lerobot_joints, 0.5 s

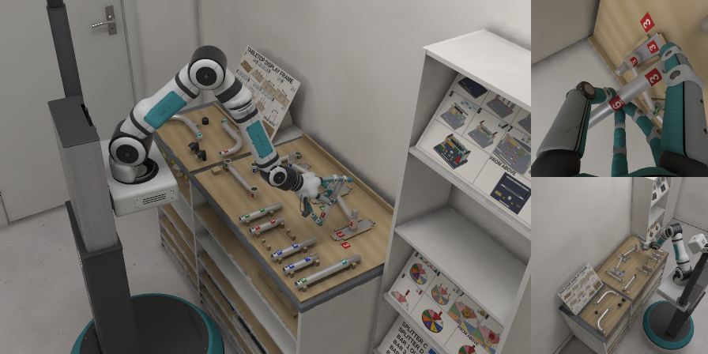R joints 26 37 120 -30 -34 -83, 653 -211 175, 81 -8 -59, 3 99 -9, 16, tips 0 -22 146, 89 -29 145, 7 11 146, -7 11 145, -89 -29 145. Torso joints 719. Base. Camera -228 -1590 1488, 34 72 -60, 91 -42 1
{"j1.pos": 26.1, "j2.pos": 37.4, "j3.pos": 120.5, "j4.pos": -30.0, "j5.pos": -34.0, "j6.pos": -83.2, "grip.pos": 10, "thumb_x.pos": 0.0, "thumb_y.pos": -22.4, "thumb_z.pos": 145.8, "index_x.pos": 89.3, "index_y.pos": -28.9, "index_z.pos": 145.0, "middle_x.pos": 6.9, "middle_y.pos": 10.8, "middle_z.pos": 145.9, "ring_x.pos": -7.3, "ring_y.pos": 11.3, "ring_z.pos": 145.5, "little_x.pos": -89.1, "little_y.pos": -28.9, "little_z.pos": 145.1, "t1.pos": 718.8, "forward.pos": 0.0, "left.pos": 0.0, "turn_left.pos": 0.0}

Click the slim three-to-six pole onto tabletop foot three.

{"j1.pos": 29.3, "j2.pos": 51.1, "j3.pos": 107.7, "j4.pos": -34.4, "j5.pos": -62.1, "j6.pos": -78.2, "grip.pos": 1, "thumb_x.pos": 0.0, "thumb_y.pos": 9.4, "thumb_z.pos": 123.6, "index_x.pos": 89.1, "index_y.pos": -28.8, "index_z.pos": 145.1, "middle_x.pos": -1.9, "middle_y.pos": -16.3, "middle_z.pos": 126.9, "ring_x.pos": 0.8, "ring_y.pos": -13.8, "ring_z.pos": 127.3, "little_x.pos": -88.8, "little_y.pos": -28.8, "little_z.pos": 145.2, "t1.pos": 718.9, "forward.pos": 0.0, "left.pos": 0.0, "turn_left.pos": 0.0}
